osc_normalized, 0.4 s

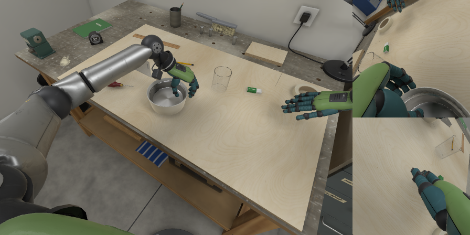R 664 -252 933, 15 -13 -98, 7 99 -12, 28, tips 55 104 74, 27 143 97, 5 151 105, -17 145 98, -40 122 85. L 598 216 928, 1 -1 -100, -42 91 -1, 36, tips 15 -21 124, 21 -73 125, 4 -73 125, -13 -74 121, -28 -75 110. Camera 118 31 1444, 55 25 -79, 41 -91 0

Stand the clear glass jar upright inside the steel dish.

[0.000, 0.000, 0.000, 0.000, 0.000, 0.000, 0.42, 0.000, 0.000, 0.000, 0.000, 0.000, 0.000, 0.000, 0.000, 0.000, 0.000, 0.000, 0.000, 0.000, 0.000, 0.000, 0.031, -0.024, 0.233, 0.000, 0.000, 0.014, -0.70, -0.001, 0.141, 0.001, 0.000, -0.127, 0.001, 0.000, -0.140, 0.001, 0.000, -0.137, 0.001, 0.002, -0.125, -0.024]
